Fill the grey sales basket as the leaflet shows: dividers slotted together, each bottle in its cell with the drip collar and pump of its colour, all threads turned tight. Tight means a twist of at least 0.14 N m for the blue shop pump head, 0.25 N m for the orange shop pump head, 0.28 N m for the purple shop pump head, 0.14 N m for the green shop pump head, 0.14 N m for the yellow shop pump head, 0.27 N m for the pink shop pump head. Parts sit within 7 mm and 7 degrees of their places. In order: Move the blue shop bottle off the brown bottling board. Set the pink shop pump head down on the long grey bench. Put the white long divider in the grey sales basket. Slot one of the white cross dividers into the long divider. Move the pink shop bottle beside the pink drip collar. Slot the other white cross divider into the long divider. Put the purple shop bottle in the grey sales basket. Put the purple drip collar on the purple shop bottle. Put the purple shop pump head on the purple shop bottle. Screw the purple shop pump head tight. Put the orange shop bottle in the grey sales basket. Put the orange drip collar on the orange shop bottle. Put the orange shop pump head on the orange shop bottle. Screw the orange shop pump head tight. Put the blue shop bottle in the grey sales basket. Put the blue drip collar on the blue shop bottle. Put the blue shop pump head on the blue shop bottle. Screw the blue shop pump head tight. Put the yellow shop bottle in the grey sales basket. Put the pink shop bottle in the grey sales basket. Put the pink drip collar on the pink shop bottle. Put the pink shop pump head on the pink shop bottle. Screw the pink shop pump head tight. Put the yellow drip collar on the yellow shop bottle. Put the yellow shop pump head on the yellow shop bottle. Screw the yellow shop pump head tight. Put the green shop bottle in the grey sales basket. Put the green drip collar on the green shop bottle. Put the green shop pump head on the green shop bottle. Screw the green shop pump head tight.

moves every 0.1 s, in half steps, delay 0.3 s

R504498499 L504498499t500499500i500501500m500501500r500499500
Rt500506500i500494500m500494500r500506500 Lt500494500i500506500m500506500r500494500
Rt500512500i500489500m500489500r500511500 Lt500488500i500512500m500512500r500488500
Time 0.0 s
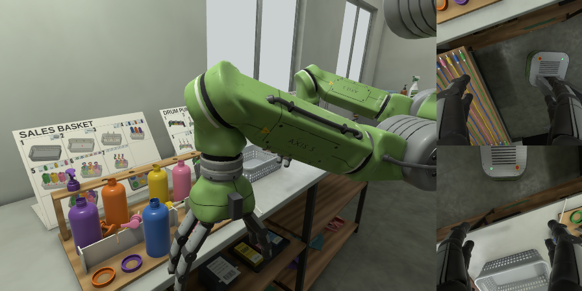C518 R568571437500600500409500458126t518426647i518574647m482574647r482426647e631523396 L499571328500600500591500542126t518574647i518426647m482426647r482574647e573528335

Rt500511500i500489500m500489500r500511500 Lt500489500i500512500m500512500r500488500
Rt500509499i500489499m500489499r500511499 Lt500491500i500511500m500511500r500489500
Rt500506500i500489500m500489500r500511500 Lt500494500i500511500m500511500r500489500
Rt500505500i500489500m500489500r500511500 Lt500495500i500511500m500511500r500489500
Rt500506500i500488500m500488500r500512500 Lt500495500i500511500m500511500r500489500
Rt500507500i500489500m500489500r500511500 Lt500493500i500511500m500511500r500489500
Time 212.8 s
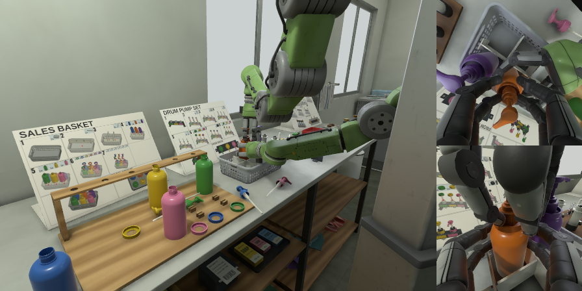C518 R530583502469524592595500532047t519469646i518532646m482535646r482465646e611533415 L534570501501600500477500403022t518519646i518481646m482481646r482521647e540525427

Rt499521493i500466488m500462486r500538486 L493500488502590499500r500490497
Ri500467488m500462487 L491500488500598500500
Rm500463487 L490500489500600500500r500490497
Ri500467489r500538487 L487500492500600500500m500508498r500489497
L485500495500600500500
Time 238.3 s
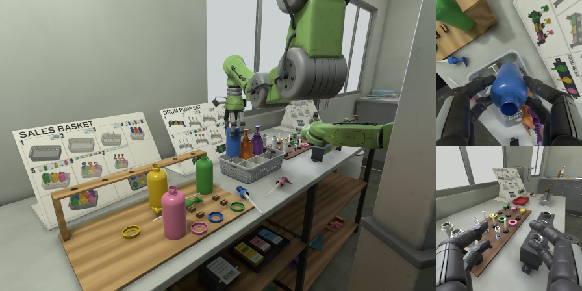C518 R606572521523525594597500477069t518458646i518542646m482542647r482457647e638535404 L515561489500600500478500597043t519529646i518471646m482471646r482530646e534513415

hold
L499500496
hold
L499498498500498500500
hold
L501498497500500500500
Re500514500 L501502497t499485496i501522493m501522493r501478494
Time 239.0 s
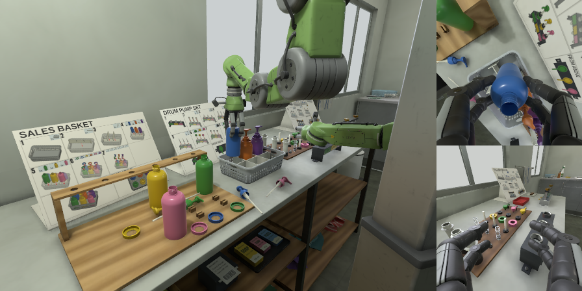C518 R606572521523524594597500477069t518458646i518542646m482542647r482457647e638535404 L515561489500600500477500597043t519529646i518471646m482471646r482530646e534513415

L501522496
L501544496
L501556496
L499564498
L499554498
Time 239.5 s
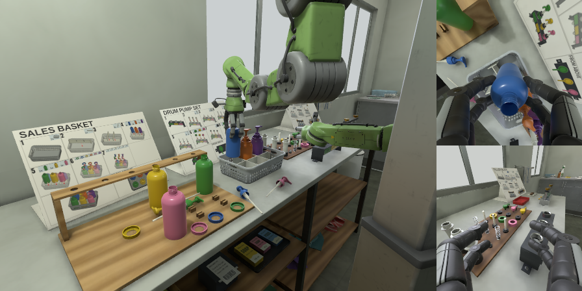C518 R606572521523525594597500477069t518458646i518542646m482542647r482457647e638537403 L515565488500600500477500597043t518530646i518471646m482471646r482530646e534516415

L501540497
L501528497
L501520497
L501510497
hold
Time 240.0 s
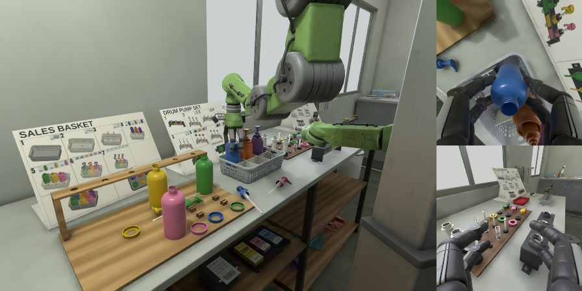C518 R606572521523525594597500477069t518458646i518542646m482542647r482457647e638537403 L514579488500600500477500597043t518530646i518471646m482471646r482530646e534522414

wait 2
Lt500492499i501511498m501511498r501489498
Lt500499500i500501500m500501500r500499500
Lt500501500i500499500m500499500r500501500
Lt500501500i500499500m500499500r500501500
Lt500502500i500498500m500498500r500502500
Lt500502500i500498500m500498500r500502500
Lt500508500i500492500m500492500r500507500
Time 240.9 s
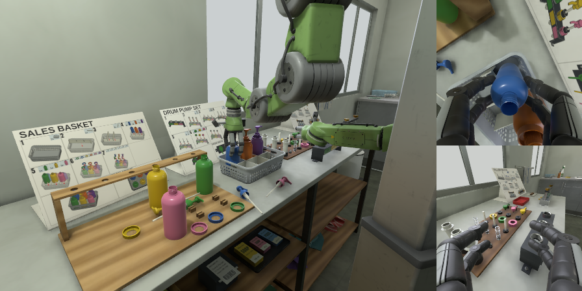C518 R606572521523524594597500477069t518458646i518542646m482542647r482457647e638537403 L515582488500600500477500597047t518531646i518469646m482469646r482531646e534523414

Lt500507500i500493500
Lt500505500
Lt500501500m500498500
R506492504501502502500 L501488497
R515478518501506502500 L501470497
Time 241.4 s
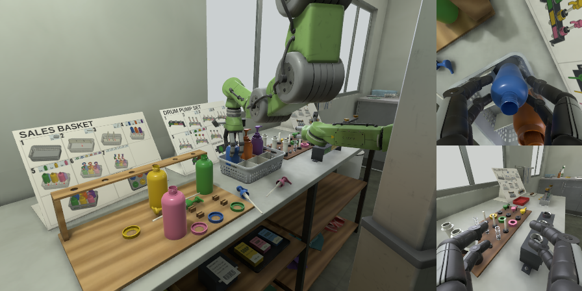C518 R606572521523524594597500477069t518458646i518542646m482542647r482457647e638537403 L515582488500600500477500597061t518539646i518462646m482462646r482538646e534523414

R527460533502510499500 L499452498
R537444544500514500500 L500438500
R541438549500516500500 L502432499
R541438549500516500500 L502430499
R537448542500514500500 L501438497
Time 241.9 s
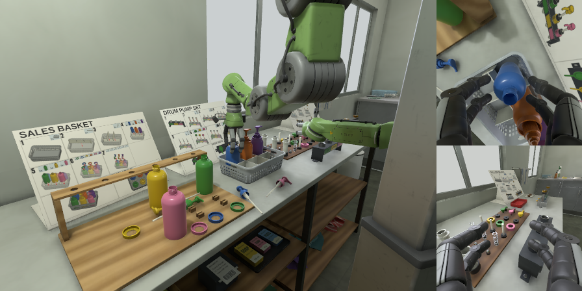C518 R610566527528524593596500471069t518458646i518542646m482542647r482457647e636535407 L514574488500600500477500597062t518539646i518461646m482461646r482539646e534519414

R527462528500510500500 L499452498
R516478515 L501472497
hold
R502496499
hold
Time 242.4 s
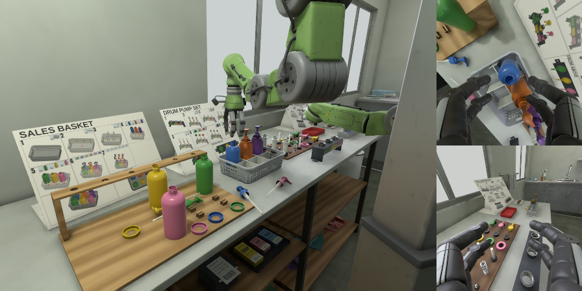C518 R620552538538524589592500460069t518458646i518542646m482542647r482457647e633532414 L514558488500600500477500597062t518539646i518461646m482461646r482539646e534513415

hold
B500501504
B500503514
B500505527
B500508541
B500510553
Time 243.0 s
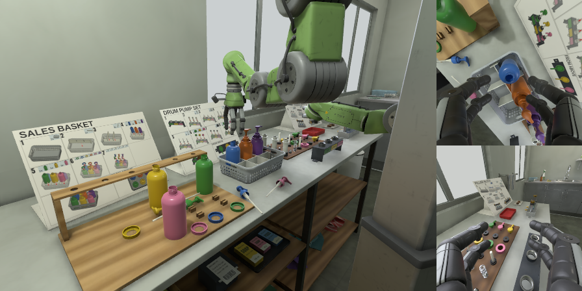C518 R620552539538524589592500461069t518458646i518542646m482542647r482457647e632532415 L514558488500600500477500597062t518539646i518461646m482461646r482539646e534512415

R494496496 B500512562
B499513568
B499514572
B499513573
B499512570
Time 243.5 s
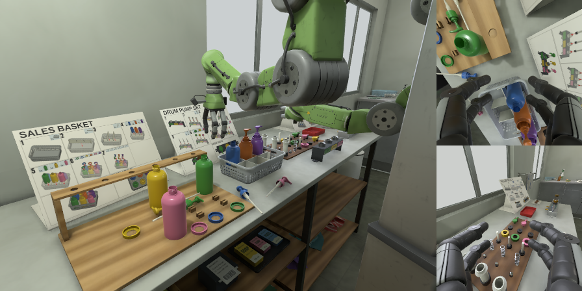C518 R587552539523524594597500477069t518458646i518542646m482542647r482457647e620532419 L491558472500600500461500592062t518539646i518461646m482461646r482539646e523512403

B499512563
B500510553
B500508542
L503498501 B500505530
B500503515
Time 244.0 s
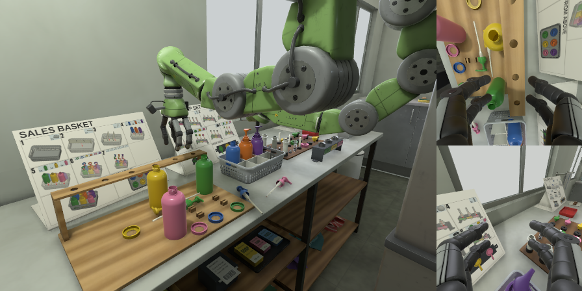C518 R536552528497524597600500503069t518458646i518542646m482542647r482457647e600532421 L462558437500600500438500578062t518539646i518461646m482461646r482539646e510512380

hold
hold
hold
hold
hold
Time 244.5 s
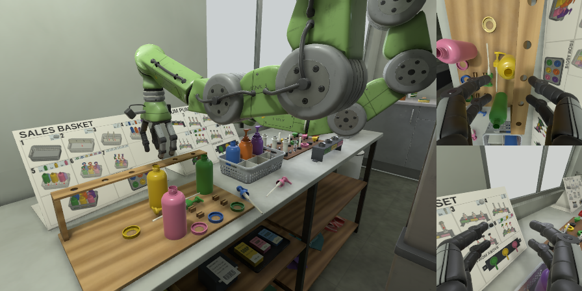C518 R519552521488524596599500512069t518458646i518542646m482542647r482457647e593532420 L453558424500600500431500572062t518539646i518461646m482461646r482539646e507512371

R500498494t500501500i500499500 L498498501
R497502475492498496500t500506500i500494500m500494500r500506500 L484492514
R494506453484496491500t500512500i500488500m500488500r500512500 L467486533
R488510432474492486500t500512500i500488500m500488500r500512500 L448478551
R484514414468490482500t500502500i500497500m500497500r500503500 L434472564
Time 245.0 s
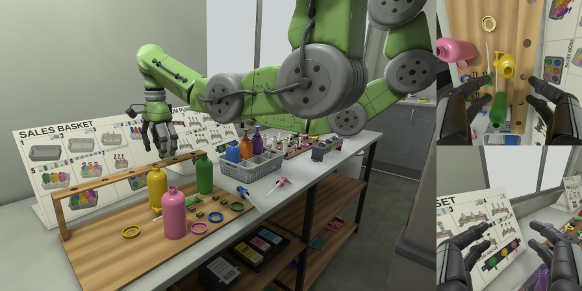C518 R519552520488525596599500512068t518458646i518542646m482542647r482458647e593532420 L453558425500600500431500572062t518539646i518461646m482461646r482539646e506512373

R482514404465490479500t500507499i500489498m500489498r500511498 L429470568
R482514402463490479500t500502500i500497500m500497500r500503500 L434472564
R481516401461490480500t500506499i500492498m500491498r500509498 L451476547
R483516400460490478500t500500501i500501501m500502501r500499501 L469482531
R485514399462490478500i500502501 L486490514
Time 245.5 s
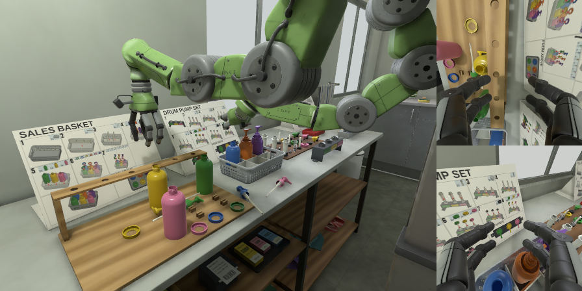C518 R515556498486551585597489522042t518470646i518529646m482528646r482471646e595527417 L437552441501600499431502572062t518539646i518461646m482461646r482539646e489499389

R485514399463490479500
R483516400460486483500
R481516401459484487500 L502498499
R482516402460482489500
R482516402460482489500
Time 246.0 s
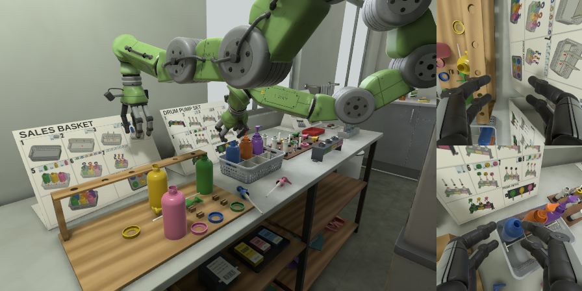C518 R510561471491579561591481537041t518472647i518528647m482528647r482472647e590521416 L430549447500600500431500572062t518539646i518461646m482461646r482539646e485495393

R482516402460482489500
R484520402459482487500
R482522404457480488500
R482528404457480488500
R484542410469486492500
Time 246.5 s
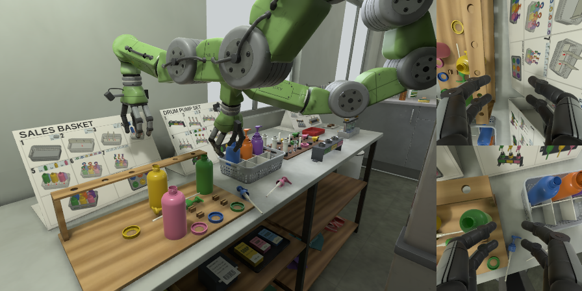C518 R504566443494596527581489557041t518472647i518529647m482528647r482472647e583517415 L430549447500600500431500572062t518539646i518461646m482461646r482539646e485495393

R485554416482494496500
R488566421
R490572427
R491572435
R490570444
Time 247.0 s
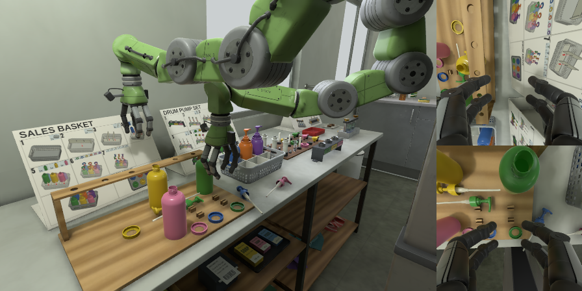C518 R500576420500600501573499568041t518472647i518529647m482529647r482472647e577519414 L430549447500600500431500572062t518539646i518461646m482461646r482539646e485495393

R495556462
R500540481
R502520493
hold
hold
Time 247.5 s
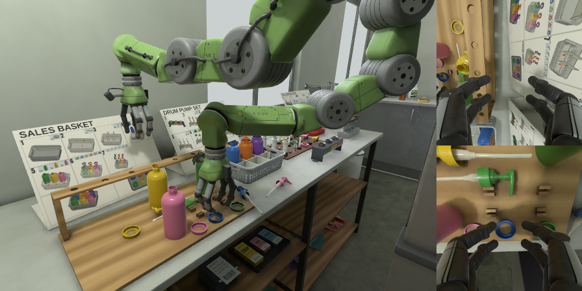C518 R497596403501600501573499568041t518472647i518529647m482529647r482472647e573525410 L430549447500600500431500572062t518539646i518461646m482461646r482539646e485495393

hold
hold
hold
hold
R503500501 L504498501
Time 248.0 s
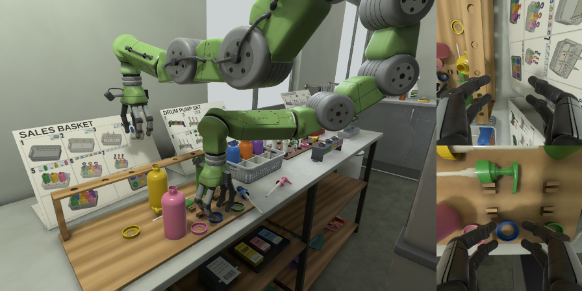C518 R497597403500600500573500568041t518472647i518529647m482529647r482472647e573526410 L430549447500600500431500572062t518539646i518461646m482461646r482539646e485495393

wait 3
R502506495
R503512490
R504518492
R501520497
R502512499
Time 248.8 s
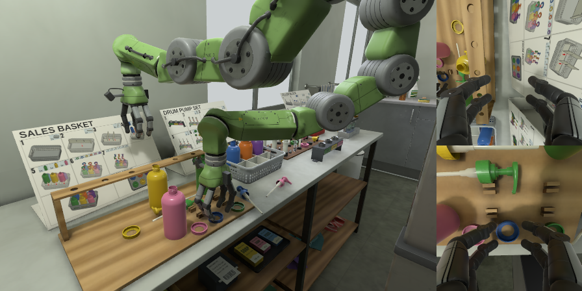C518 R497598403500600500573500568041t518472647i518529647m482529647r482472647e573526410 L430549447500600500431500572062t518539646i518461646m482461646r482539646e485495393

hold
hold
Rt500503500i500497500m500497500r500502500
Rt500509500i500492500m500492500r500508500
Rt500513500i500488500m500488500r500512500
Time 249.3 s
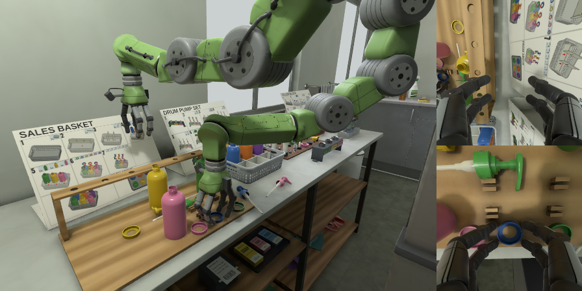C518 R497601402500600500573500568041t518472647i518529647m482529646r482472646e573527409 L431549447500600500431500572062t518539646i518461646m482461646r482539646e485495393

Rt500512500i500488500m500488500r500512500
Rt500502499i500497500m500499500r500501500
Rt500504497i500494497m500494497r500504497
Rt500508496i500488496m500488496r500509496
Ri500489496m500488496r500510496
R504500501
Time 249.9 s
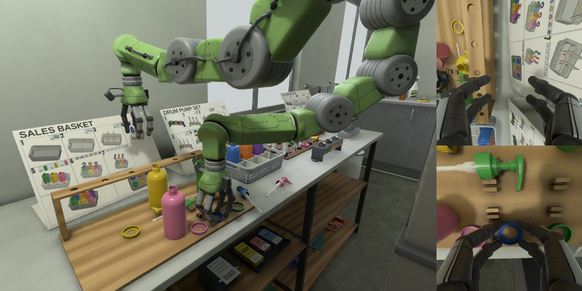C518 R496601402500600500573500568029t518479648i518523647m482524647r482479647e573527409 L430549447500600500431500572062t518539646i518461646m482461646r482539646e485495393

R506482504498502501500
R505458515498506501500
R509434535500516500500
R515422554502528499500
R518420568500532500500
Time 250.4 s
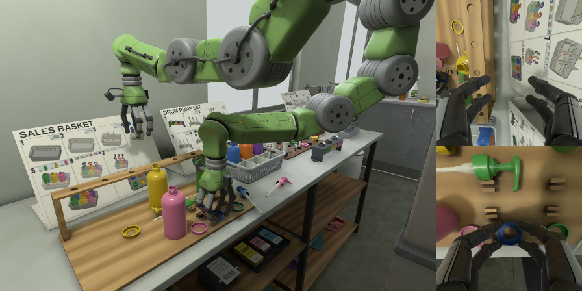C518 R497597403499600499574501567027t518479646i518522646m482523646r482479646e574526410 L430549447500600500431500572062t518539646i518461646m482461646r482539646e485495393

R518422574499532498500
R520432584501532497500
R521446592501534497500
R521460599501536497500e501476527 Le499500503
R522474603501536497500
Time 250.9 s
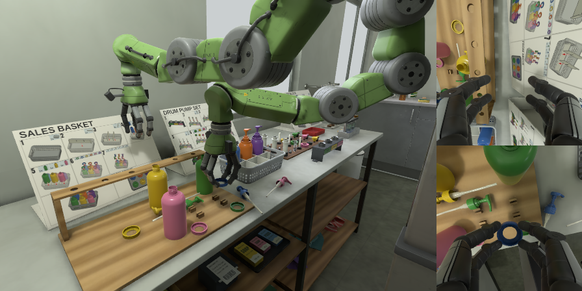C518 R501577422499600499590501543027t518479646i518522646m482523646r482479646e579521415 L430549447500600500431500572062t518539646i518461646m482461646r482539646e485495393

R524482606502534499500
R526486606502534499500 L504500499
R525486604502534499500
R526486606502532499500
R526484606502532499500
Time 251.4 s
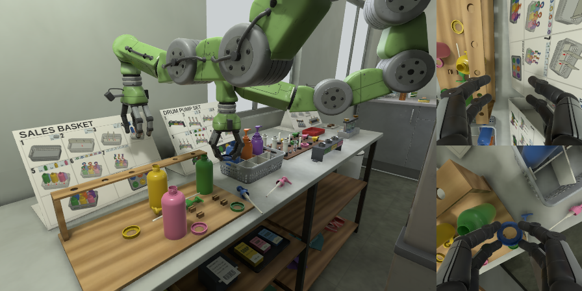C518 R507570450499600499599501512027t518479646i518522646m482523646r482479646e579517423 L430549447500600500431500572062t518539646i518461646m482461646r482539646e485495393

R523486604502532499500
R521486599500530500500
R521488588500528500500
R516500562502520499500
R510508535503510501500
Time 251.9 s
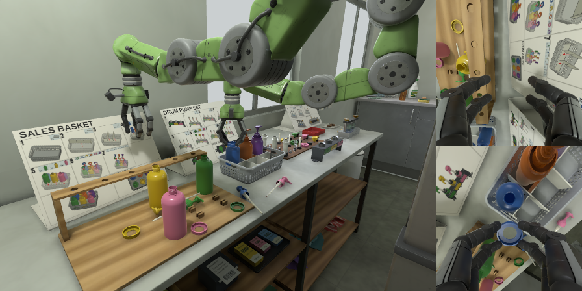C518 R513566479500600499598500481027t518479646i518522646m482523646r482479646e575514434 L430549447500600500431500572062t518539646i518461646m482461646r482539646e485495393

R505506513503504501500
hold
R501498497
hold
R502500499
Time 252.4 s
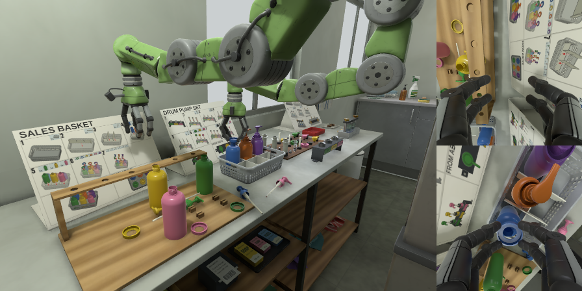C518 R515567488500600499596500471027t518479646i518522646m482523646r482479646e574514439 L431549447500600500431500572062t518539646i518461646m482461646r482539646e485495393

R499506498
R497510499502500499500
R499512498
R501514497
R501514497
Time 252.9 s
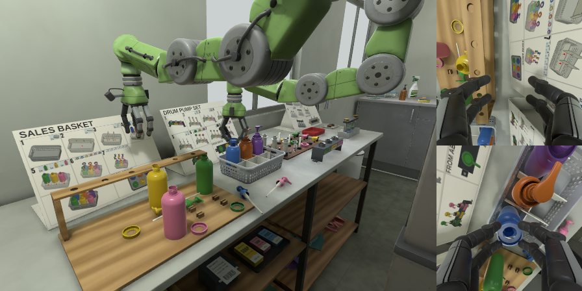C518 R515568489500600500596500471027t518479646i518522646m482523646r482479646e574514439 L430549447500600500431500572062t518539646i518461646m482461646r482539646e485495393

R501514497
R501514497
R502514499
R502508499
hold
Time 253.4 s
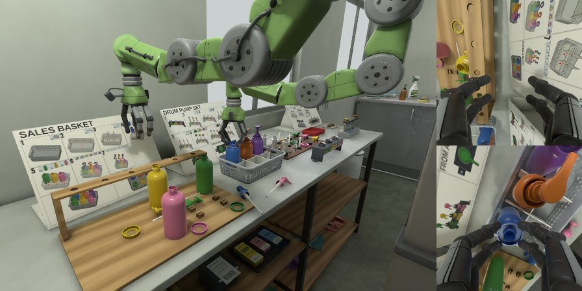C518 R514573488500600500596500471027t518479646i518522646m482523646r482479646e574516439 L430549447500600500431500572062t518539646i518461646m482461646r482539646e485495393

hold
Rt500504499i500495499m500494499r500504499
Rt499500500i500499500m500499500r500501500
Rt500499500i500501500m500501500r500499500
Rt500498500i500502500m500502500r500499500
Rt500498500i500502500m500502500r500498500
Rt500497500i500503500m500503500r500497500
Rt500495500i500505500m500505500r500494500
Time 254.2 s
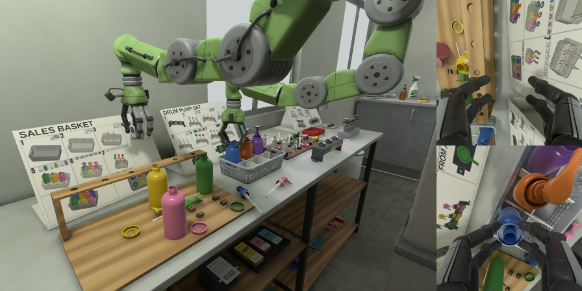C518 R514573488500600501596500471030t518478647i518524646m482524646r482478646e574516439 L430549447500600500431500572062t518539646i518461646m482461646r482539646e485495393

Ri500504500m500503500r500495500
Ri500502500m500501500
hold
R503486497
R502464495
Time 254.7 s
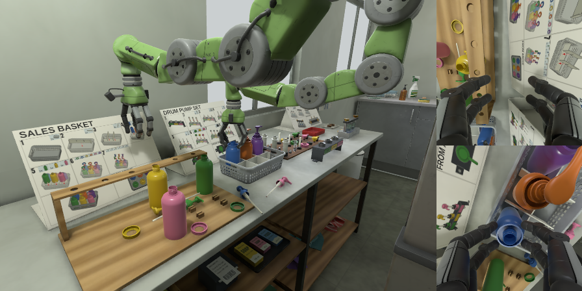C518 R514574488500600500596500471040t518473647i518528646m482529646r482473646e574517439 L430549447500600500431500572062t518539646i518461646m482461646r482539646e485495393

R506464475501490504500
R510486441507470508500
R515506412510454511500
R516516398511448513500
R518524396511446513500
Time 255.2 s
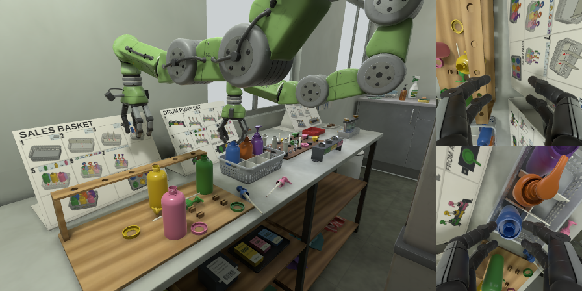C518 R515568485498600502597503477041t518472647i518529646m482529646r482471646e578517434 L430549447500600500431500572062t518539646i518461646m482461646r482539646e485495393

R517532400512444515500
R515544407509456512500
R512558415502478506500
R509568424
R510572435
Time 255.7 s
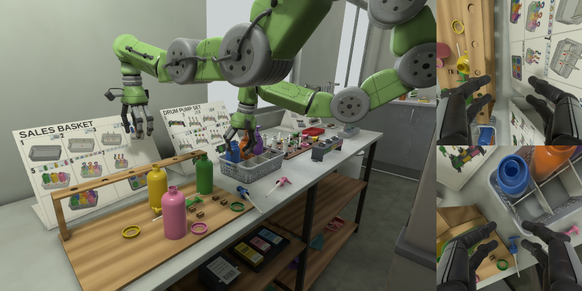C518 R518575458482598509595515527041t518472647i518529646m482529646r482471646e599525416 L431549447500600500431500572062t518539646i518461646m482461646r482539646e485495393

R509564450
R506548470
R503528486
R502512495
hold
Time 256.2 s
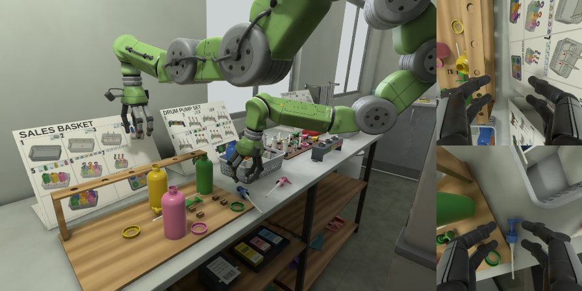C518 R520592441481598508593515532041t518472647i518529646m482529646r482471646e606530413 L430549447500600500431500572062t518539646i518461646m482461646r482539646e485495393

hold
hold
R504514499503500501500t500502500i500498500m500498500r500501500
R504530499t500506499i500493499m500493499r500507499
R504532499t500502500i500499500m500499500r500501500
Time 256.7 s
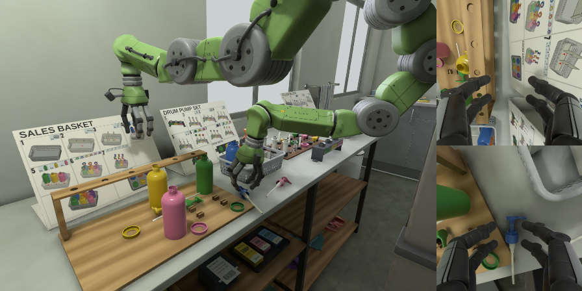C518 R520595440481598508593516532041t518472647i518529646m482529646r482471646e606531412 L430549447500600500431500572062t518539646i518461646m482461646r482539646e485495393

R502526499t500499500
R501514497i500502501r500498501
hold
R504502499
Rr500498501
